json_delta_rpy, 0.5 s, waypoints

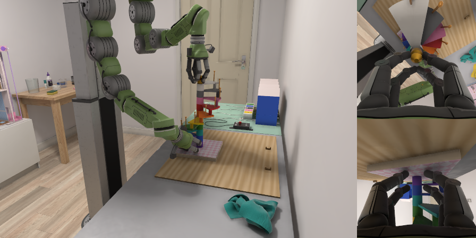R 467 -147 831, 20 76 -61, -97 26 0, 30, tips 18 -23 147, 18 23 146, -18 23 147, -18 -23 147. L 474 -94 1122, 0 0 -100, 79 -62 0, 19, tips 18 17 146, 18 -18 146, -18 -4 145, -18 6 145. Base. Camera 762 -1156 1310, -32 89 -31, 94 33 -1

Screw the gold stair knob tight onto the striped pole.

{"right": {"position": {"x": -1.3, "y": 0.9, "z": -5.7}, "rotation": {"roll": -0.2, "pitch": 0.0, "yaw": 0.0}, "grip": 0.22, "thumb": {"thumb_x": 0.4, "thumb_y": -0.4, "thumb_z": 0.3}, "index": {"index_x": 0.0, "index_y": -3.3, "index_z": 0.0}, "middle": {"middle_x": 0.0, "middle_y": 0.3, "middle_z": 0.1}, "ring": {"ring_x": 0.0, "ring_y": -0.3, "ring_z": 0.1}}, "left": {"position": {"x": -6.0, "y": 10.9, "z": 0.6}, "rotation": {"roll": 0.3, "pitch": 0.2, "yaw": -43.2}, "grip": 0.05, "thumb": {"thumb_x": 0.0, "thumb_y": 1.1, "thumb_z": 0.1}, "index": {"index_x": 0.0, "index_y": -1.1, "index_z": 0.1}, "middle": {"middle_x": 0.0, "middle_y": -1.1, "middle_z": 0.0}, "ring": {"ring_x": 0.0, "ring_y": 1.1, "ring_z": 0.0}}, "base": {"forward": 0.0, "left": -0.1, "turn_left": 0.0}}
